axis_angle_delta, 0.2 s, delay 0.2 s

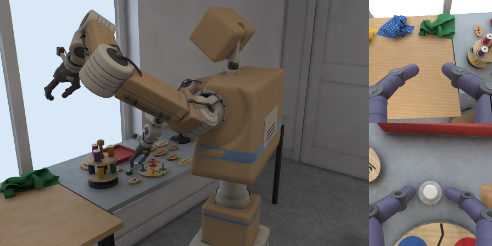R 569 -202 18, 51 -14 -85, -26 -97 0, 35, tips 0 -26 146, 0 25 147. L 491 324 479, 68 -19 -71, -26 -97 0, 28, tips 0 22 146, 0 -22 147. Base. Camera -338 1110 721, 42 -86 -30, -90 -44 0

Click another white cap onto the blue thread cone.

right position: 0.0 0.0 0.0; gripper: 2.0; thumb: 0.0 0.8 0.0; index: 0.0 -0.8 0.0
left position: 0.0 0.0 0.0; gripper: 2.8; thumb: 0.0 0.0 0.0; index: 0.0 0.0 0.0
base: 0.0 0.0 0.0
